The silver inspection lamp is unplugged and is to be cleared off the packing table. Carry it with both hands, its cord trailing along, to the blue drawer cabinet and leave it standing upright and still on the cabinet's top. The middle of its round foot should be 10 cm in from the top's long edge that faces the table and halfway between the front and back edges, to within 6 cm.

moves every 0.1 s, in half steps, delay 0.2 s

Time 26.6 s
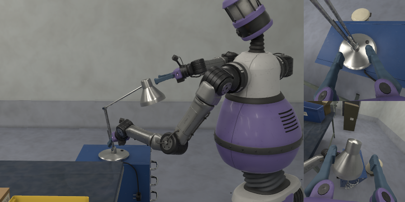C515 R511602738407534517520504598090e609588793 L453689741471564571593500538060e525657644

hold
hold
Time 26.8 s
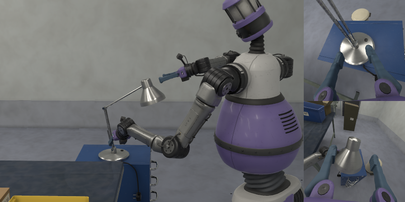C515 R513601737407534517520504598090e609587794 L454688739471564571593500538060e525657642

L500500500
hold
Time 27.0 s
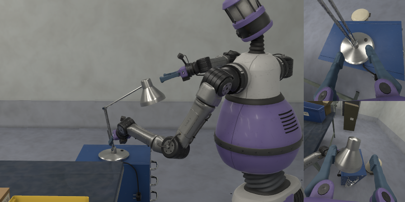C515 R513601737407534517520504598090e609587794 L454688739471564571593500538060e525657642

hold
hold
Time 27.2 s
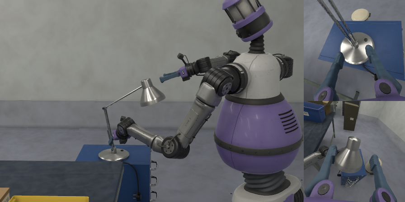C515 R513601737408534517520504598090e609587794 L454688739471564571593500538060e525657642

hold
hold
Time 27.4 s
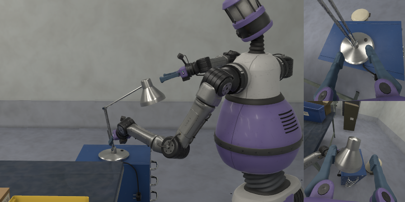C515 R513601737408534517520504598090e609587794 L454688739471564571593500538060e525657642

hold
hold
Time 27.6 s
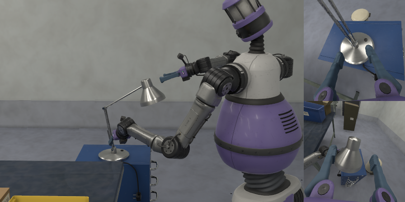C515 R513601737408534517520504598090e609587794 L454688739471564571593500538060e525657642

done
